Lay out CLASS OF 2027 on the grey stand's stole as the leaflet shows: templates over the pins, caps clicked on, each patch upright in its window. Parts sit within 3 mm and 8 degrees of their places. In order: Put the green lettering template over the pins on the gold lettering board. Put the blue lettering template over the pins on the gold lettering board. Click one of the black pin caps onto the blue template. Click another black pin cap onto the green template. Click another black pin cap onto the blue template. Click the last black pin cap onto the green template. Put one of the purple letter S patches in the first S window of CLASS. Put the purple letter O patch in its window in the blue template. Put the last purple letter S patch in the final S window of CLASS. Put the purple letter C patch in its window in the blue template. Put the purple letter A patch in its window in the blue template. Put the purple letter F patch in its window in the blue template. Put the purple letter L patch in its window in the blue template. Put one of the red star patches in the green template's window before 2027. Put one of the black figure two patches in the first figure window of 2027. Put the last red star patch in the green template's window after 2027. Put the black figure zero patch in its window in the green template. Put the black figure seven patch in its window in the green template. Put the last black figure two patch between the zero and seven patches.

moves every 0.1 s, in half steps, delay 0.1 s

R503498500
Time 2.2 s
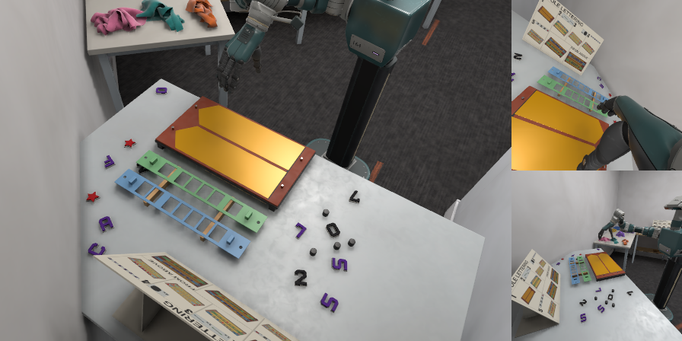C553 R504665447501600500435501424096t515488623i521606624m504606625r487607622l472604602e502653538

R504500499
R509502497497500497500
R516504493495498491500
R523508489492496486500
R533510486491494478500e499510501
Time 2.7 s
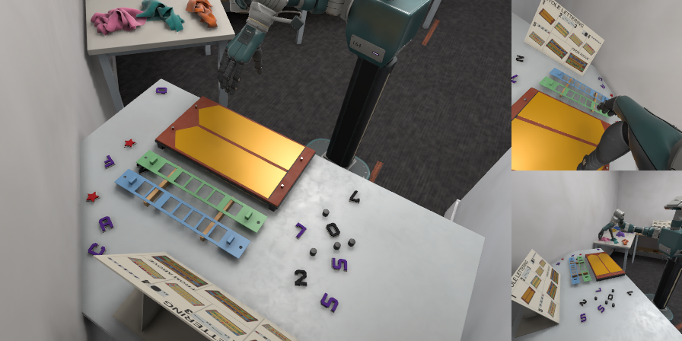C553 R505665447504600498435501424096t515488623i521606624m504606625r487607622l472604602e502654538

R543512482488494473500e497512506
R550510480484496465500e497516506
R559510478483496458500e497524506
R564504478482496451500e497530506
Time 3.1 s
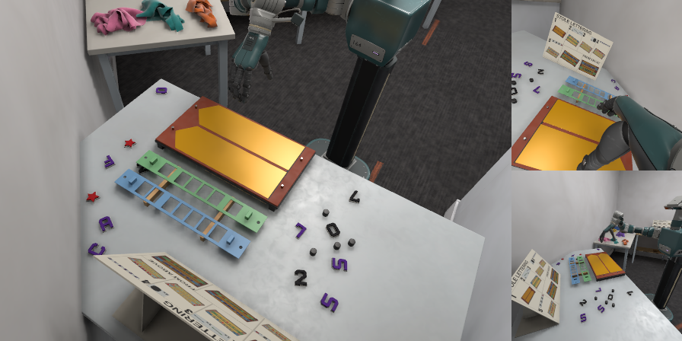C553 R514667442523597490439507421096t515488623i521606624m504606625r487607622l472604602e501657539

R571494480479496443500e495532513
R574486483478498436500e495532515
R573472484478500427500e497536514
R568456488480504420500e498538513
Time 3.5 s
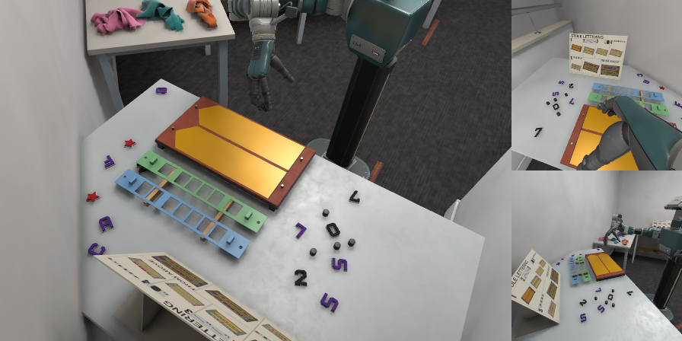C553 R532665437565572477447521418096t515488623i521606624m504606625r487607622l472604602e500665542

R558444492483506412500e498540518
R544432497485506405500e499544520
R524420499488508399500e501546521
R497414503492512392500e502546523
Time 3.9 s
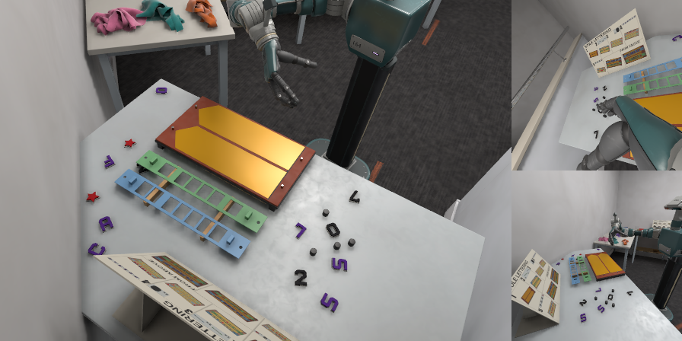C553 R543653435592523468461538416096t515488623i521606624m504606625r487607622l472604602e500671545

R469412505497514385500e503546524
R439414505498514381500e505546523
R407422502499516378500e505540523
R380434500500520380500e505534517
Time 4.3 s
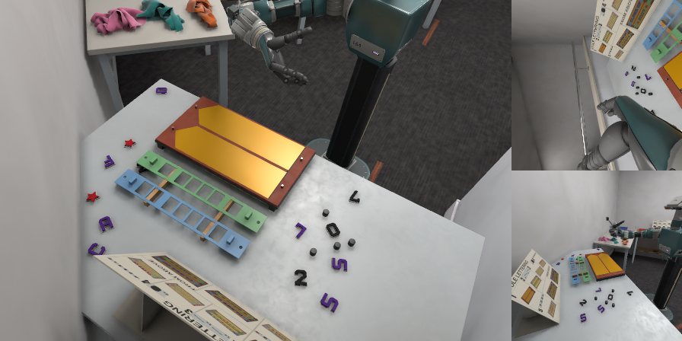C553 R536631435575448460493555416096t515488623i521606624m504606625r487607622l472604602e501680550

R363452500500522383500e505526512
R354470502500524388500
R351494505499524391500
R354520511499526394500
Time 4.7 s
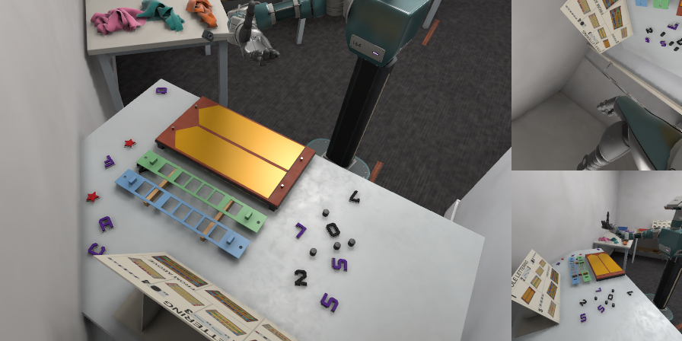C553 R500619436494411454527543414096t515488623i521606624m504606625r487607622l472604602e501685553

R361544515499526397500
R372560521501526401500
R387574526502528405500
R406578531502530411500
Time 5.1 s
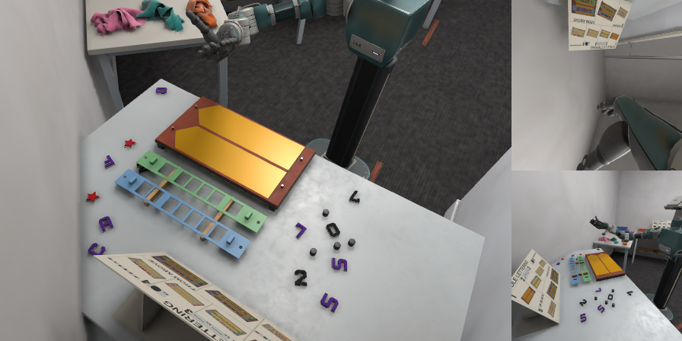C553 R468631440428442462534518408096t515488623i521606624m504606625r487607622l472604602e502686554

R422580534500532415500
R433582543499532416500e499494493
R440590553496534411500e494484503
R445596567488536402500e492480512
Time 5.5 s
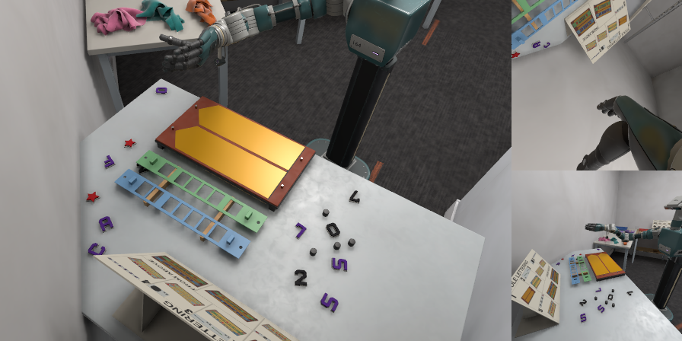C553 R451648447403491479520502402096t515488623i521606624m504606625r487607622l472604602e502686553

R455596575482538399500e492480518
R469582575478538406500e492478527
R485568569477538414500e493482525
R498554562477536423500e495486524
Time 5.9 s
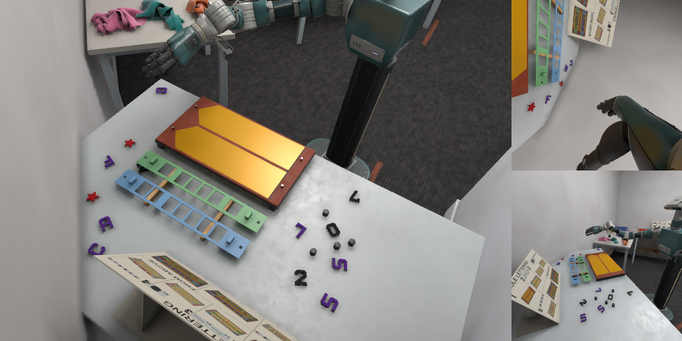C553 R441673465423564503484485402096t515488623i521606624m504606625r487607622l472604602e500681559

R505542555478536430500e496488523
R510532551482534437500e498488524
R513524546485530446500e498490521
R514516539486526453500e498490518
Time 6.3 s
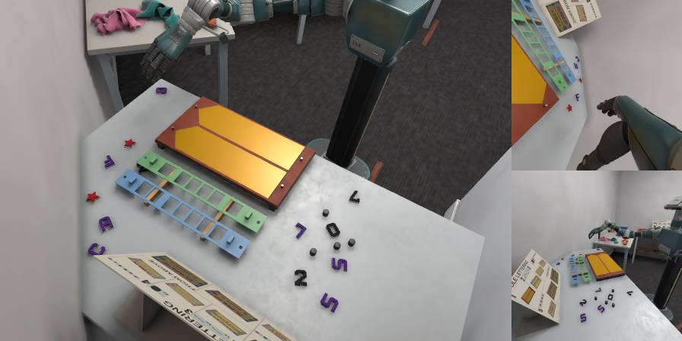C553 R443683476460591506455486412096t515488623i521606624m504606625r487607622l472604602e499679563

R514510533490524460500e498490515
R513506526493520466500e500494511
R511504520495516474500e498492507
R511500515496512481500
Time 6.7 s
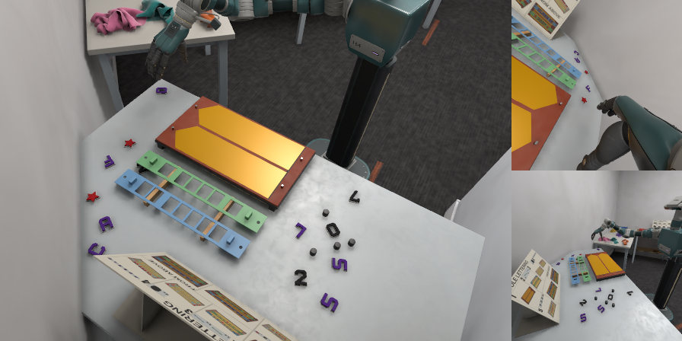C553 R447686483491600502437496422096t515488623i521606624m504606625r487607622l472604602e499677566

R508498509498506489500
R506500503499502496500
hold
hold
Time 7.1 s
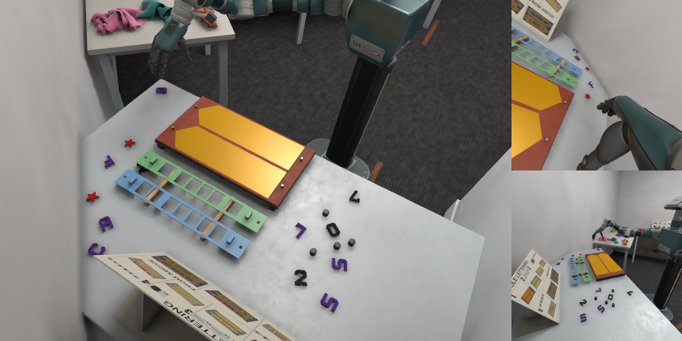C553 R448687485500600500433500426096t515488623i521606624m504606625r487607622l472604602e499676567

R504498502500500500500
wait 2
R503498500r500498500
Ri501500500m501500500r500475500l501490505
Ri502500500m502500500r501445484l504460505
Ri502500500r502442458l507438483
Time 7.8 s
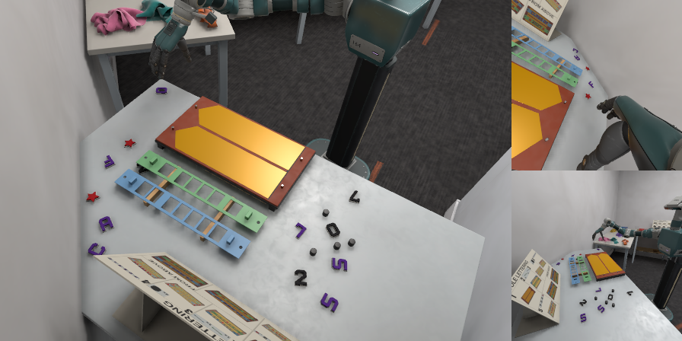C553 R448687485500600500433500426096t515488623i522605624m505606625r488575619l473587609e499676568

Rr502465448l506451456
Rr501490464l503479458
R503498500l500499479
Rl500500494
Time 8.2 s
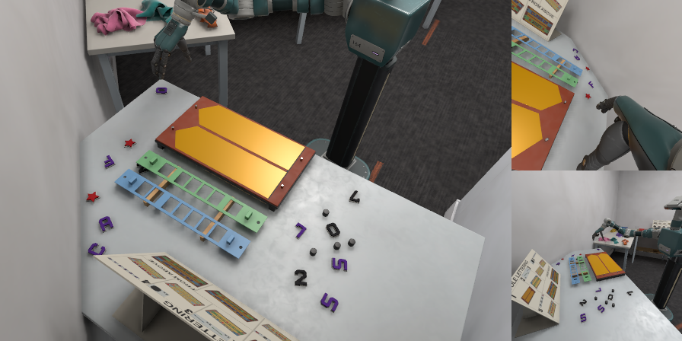C553 R448687485500600500433500426096t515488623i523606624m506606625r490540567l479539564e499676568

R503496500l501500498
R503486500l501500498e500488500
R503470500l501500498e500472500
R504456502l500500498e500462497
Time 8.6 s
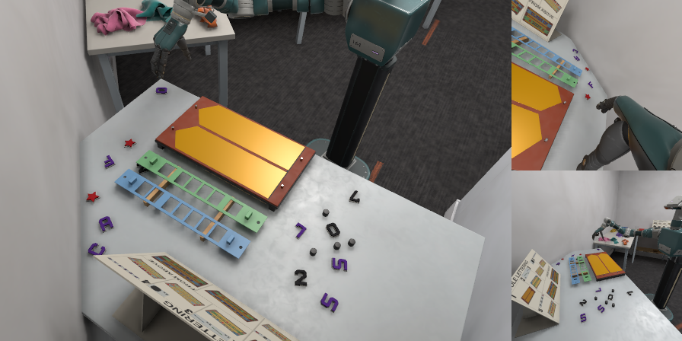C553 R448685485500600500433500426096t515488623i523606624m506606625r490540566l479539562e499675567

R504452502e500458497
R504456499e500458497
R503470500l500501499e501466501
R503486500
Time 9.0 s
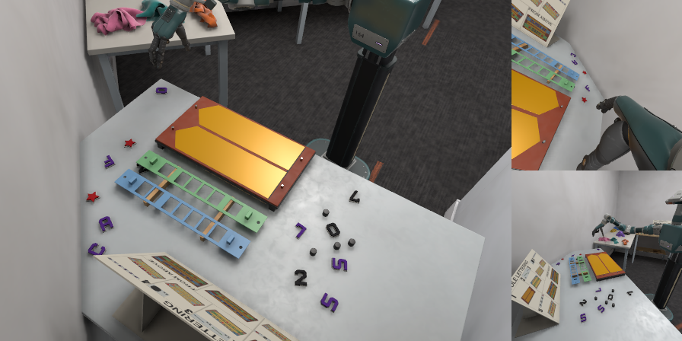C553 R448675485500600500433500426096t515488623i523606624m506606625r490540566l479539560e499665567

hold
hold
hold
hold
B501501500
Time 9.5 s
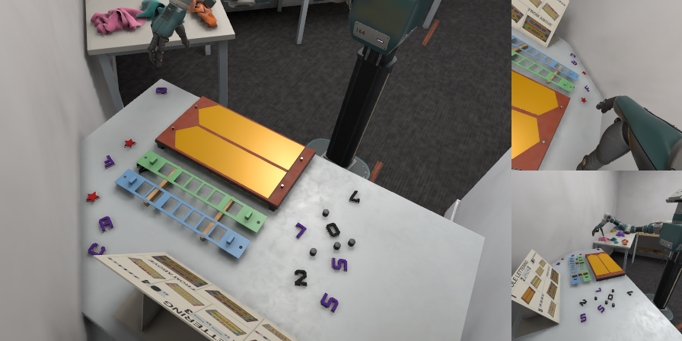C553 R448675485500600500433500426096t515488623i523606624m506606625r490540566l478539560e499664567

B505506503
B514515509
B523525515
B531534520
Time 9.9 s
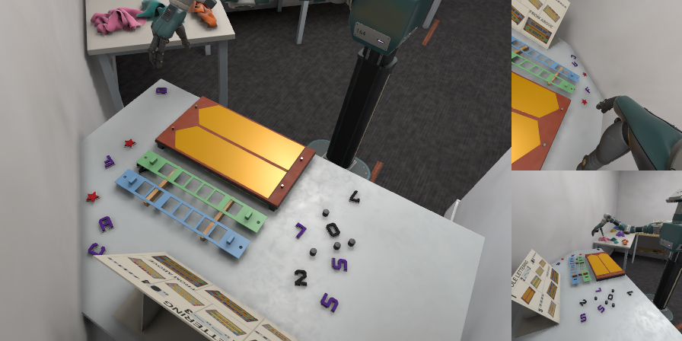C553 R450674478500600500434500425096t515488623i523606624m506606625r490540566l478539560e499664556

B537540524
B541545526
B543547527
B542546526
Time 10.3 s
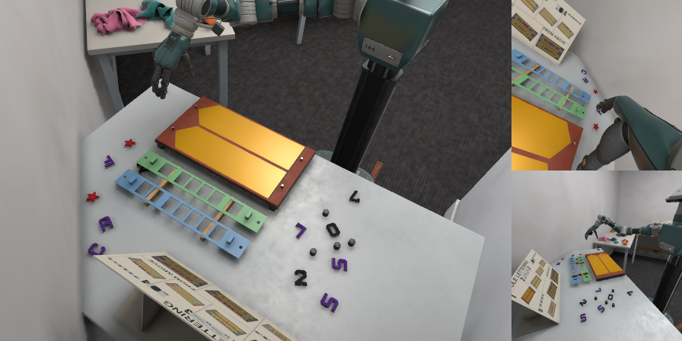C553 R457675446500600500439500421096t515488623i523606624m506606625r490540566l478539560e501664531

B539543525
B534538522
B528531518
B520521513
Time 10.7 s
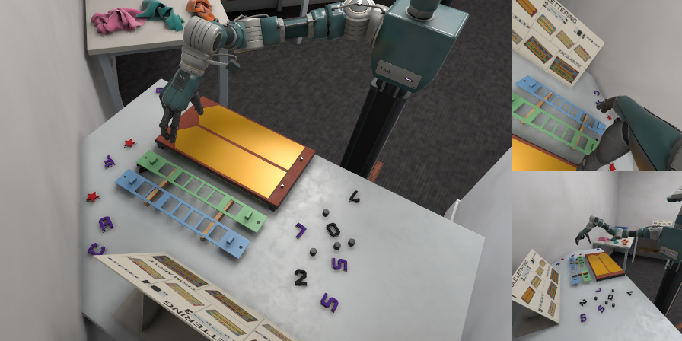C553 R469675408500600501445501417096t515488623i523606624m506606625r490540566l478539560e506664498

B511512507
hold
hold
hold
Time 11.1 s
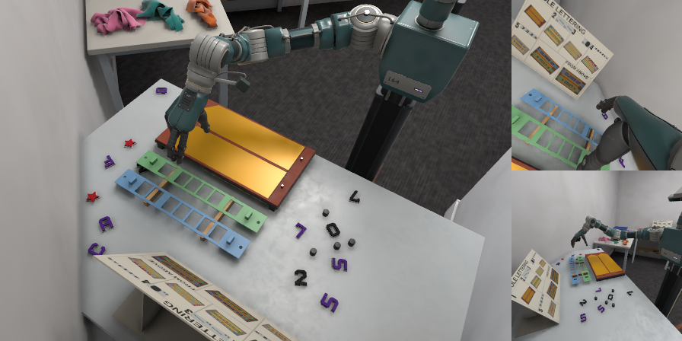C553 R473675397500600500447500415096t515488623i523606624m506606625r490540566l478539560e508664487

hold
hold
hold
hold
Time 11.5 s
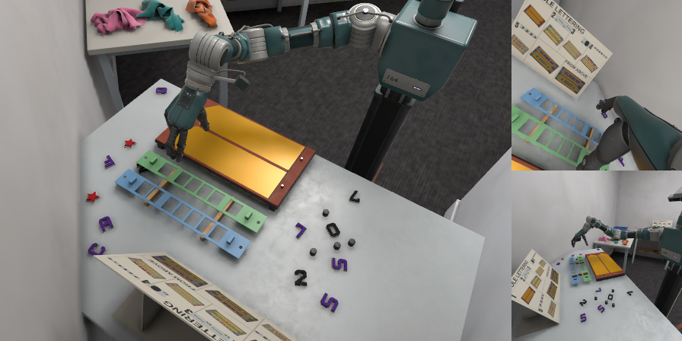C553 R473675397500600500447500415096t515488623i523606624m506606625r490540566l478539560e508664487

hold
hold
hold
E493500
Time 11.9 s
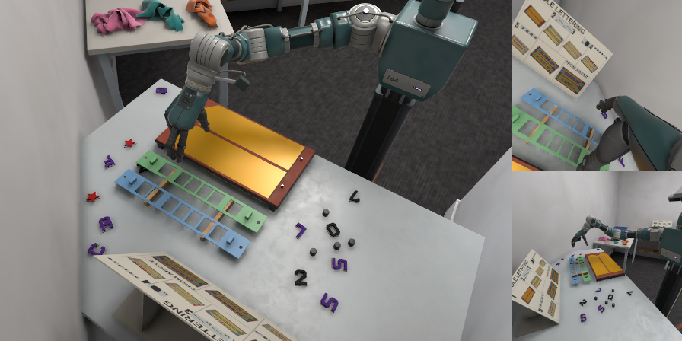C553 R473675397500600500447500415096t515488623i523606624m506606625r490540566l478539560e508664487

E471499
E438499
E406498
E388498
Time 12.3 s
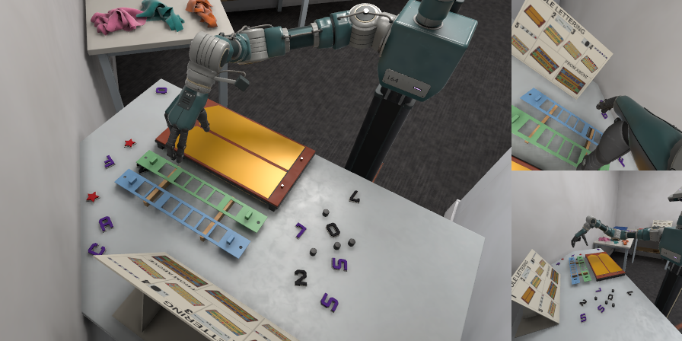C553 R473675397500600500447500415096t515488623i523606624m506606625r490540566l478539560e508664487

E389498
E410498
E444499
hold
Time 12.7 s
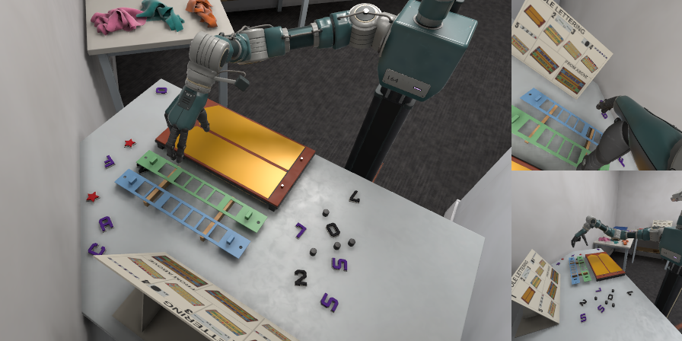C553 R473675397500600500447500415096t515488623i523606624m506606625r490540566l478539560e508664487

hold
hold
hold
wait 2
R506512502t500503501i500494501m500497500
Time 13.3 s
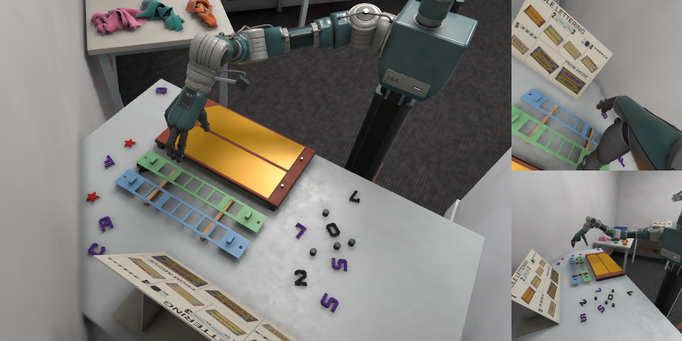C553 R473675397500600500447500415096t515488623i523606624m506606625r490540566l478539560e508664487

R507528505t500509501i500488501m500491500
R508550507t500512501i501486500m500488500
R508570507t500512500i501489500m500488500
R508582507t500510500i500495500m500490500
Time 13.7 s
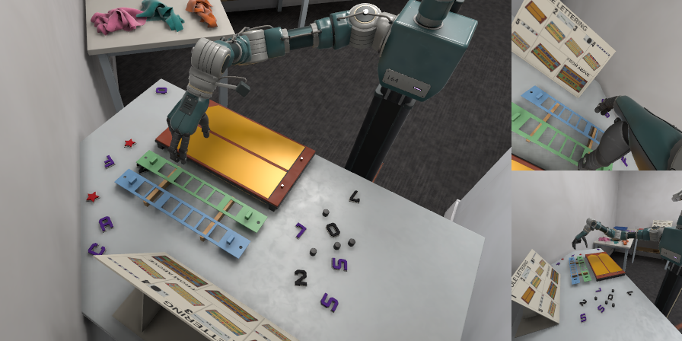C553 R474681397500600500447500415083t515497624i523593625m506597625r490540566l478539560e508667489

R507586505t500506500i500498500m500495500
R505586504t500504500i500498500m500499500
R506586502t500501500i500499500m500499500
R504584501
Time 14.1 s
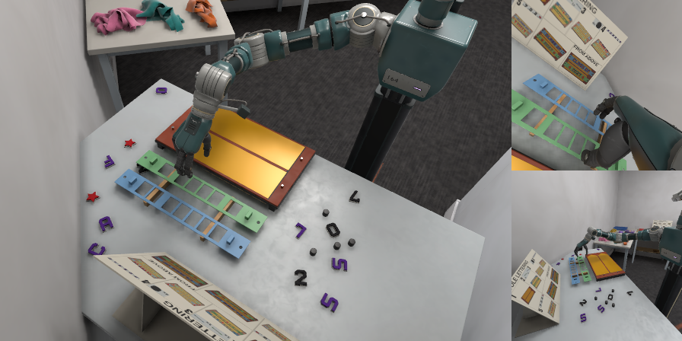C553 R475701398500600500447500415066t515507624i524587625m506589625r490540566l478539560e510676496

R504578501
R502558501
R502538501
R504516499
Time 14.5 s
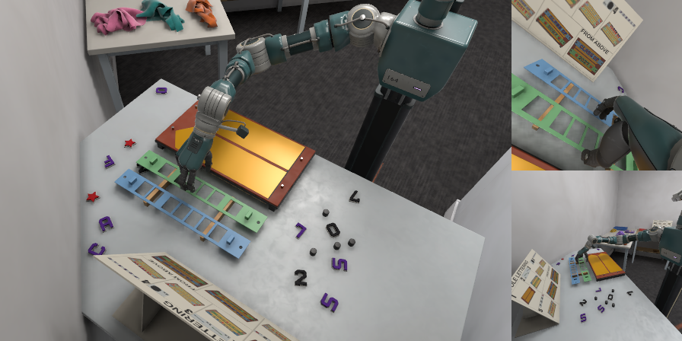C553 R475715399501600500447501415066t515507624i524587625m506588625r490540566l478539560e512680497

R504504501
hold
R502498501
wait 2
R506496502
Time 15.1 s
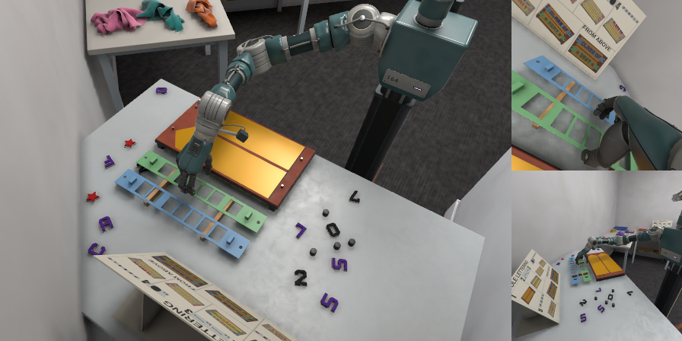C553 R475718398500600500447500415066t515507624i524587625m506588625r490540566l478539560e512681497

hold
hold
hold
R503510499500502500500
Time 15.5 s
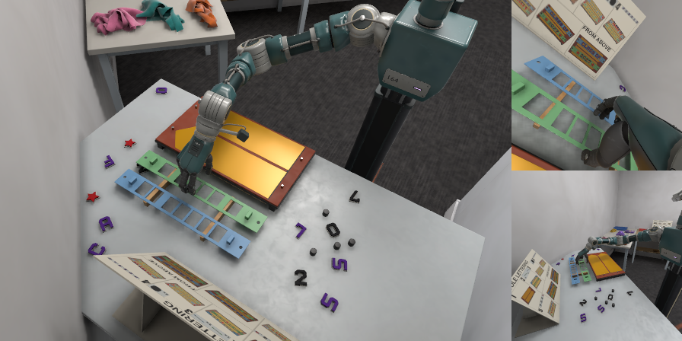C553 R475718399500600500447500415066t515507624i524587625m506588625r490540566l478539560e512681497

R500522500
R500528500
R499526502499500502500e500502500
R502522501
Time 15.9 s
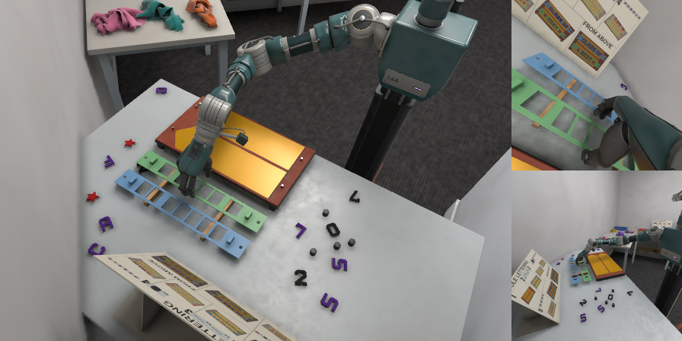C553 R474722398501600500446501416066t515507624i524587625m506588625r490540566l478539560e513682497

R502514501
hold
hold
R504498501t500503500i500497500m500497500
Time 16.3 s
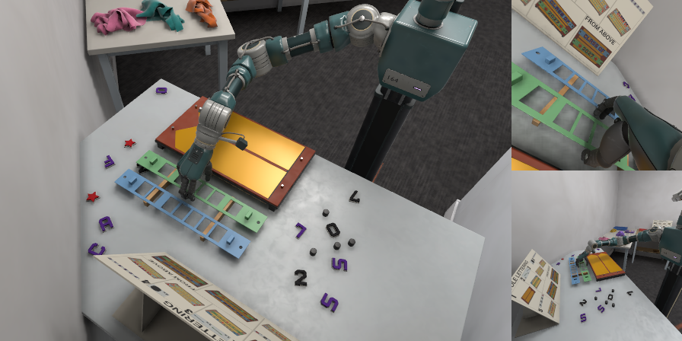C553 R474725398500600500446500416066t515507624i524587625m506588625r490540566l478539560e513683498

Rt500505500i500495500m500495500
Ri500495500m501495500
Rt500505500i500495500m501495500
Ri500495500m500495500
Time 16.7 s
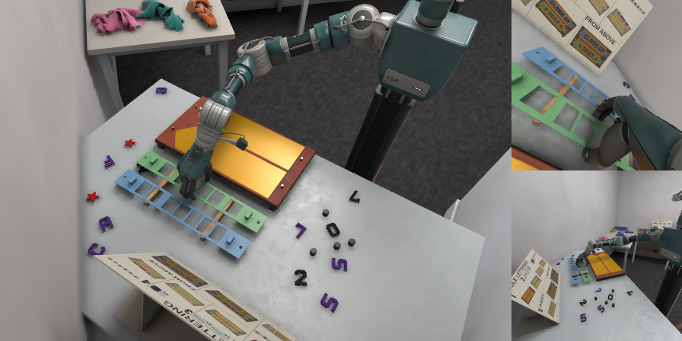C553 R474725398500600500446500416057t515510624i524582625m506583625r490540566l478539560e513683498

Rt500501500i500499500m500499500
Rt500507500i500497500m500498500r500500498l501500499
Rr500500497l501500498
Rt500508499m500496499l500500497
R502498501t500508499i499496500r500501498
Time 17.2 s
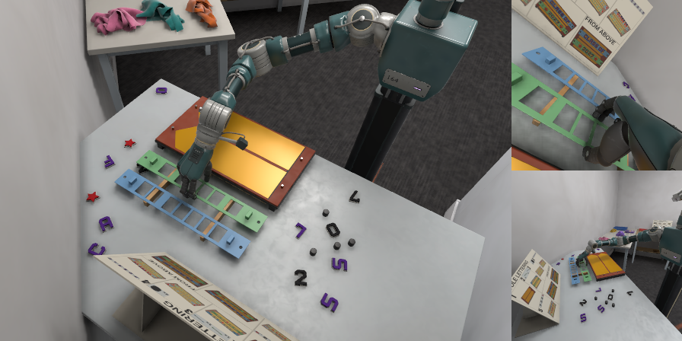C553 R474725399500600500446500416054t515512624i524581625m507581625r490540564l479539558e513683498

Rm500496499r500501498
Rt500507500i500495500m500496500
R502500501t500506500i500495500m500496500l501500499
R504500501t500507500i500495500m500495500r500500499
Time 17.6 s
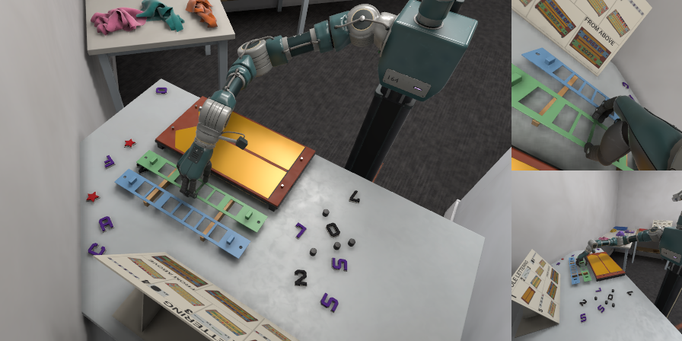C553 R474724398500600500446500416044t515518624i524576626m507577625r490541562l479539556e513682498

R504500501t500508499i500496499
Rt501509499i500496499m500495499r500501498l500501499
R504500501t501510498m500494498l500501498
R504498501t501512498i499495499
Rt501513498m499493498r500500498
R502496501
R502494501t501515497i499494499m500492498l500500499
R502490501t501516497i500493499m500491498r500501499l500501499
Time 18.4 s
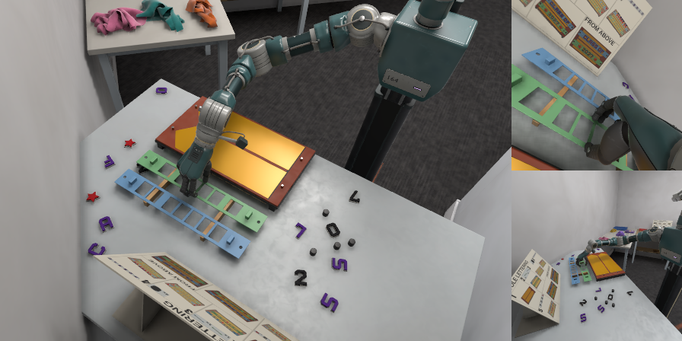C553 R474724398500600500446500416043t515518624i523575625m506577625r490541559l478541554e513682498

R504488501t502518497i500492499r500501498l500501499
R504490501
Rt502520495i499491498m499489497l501500499
hold
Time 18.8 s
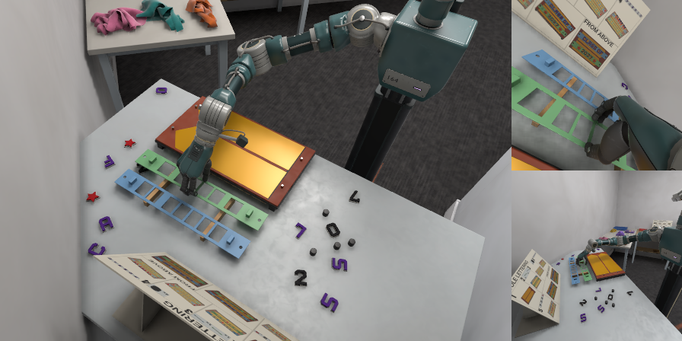C553 R474723399500600500446500416043t514518624i524575625m507578625r490542557l478541552e513682498

hold
R503488499
R504478499t502520496r500501499l500500499
R504472501
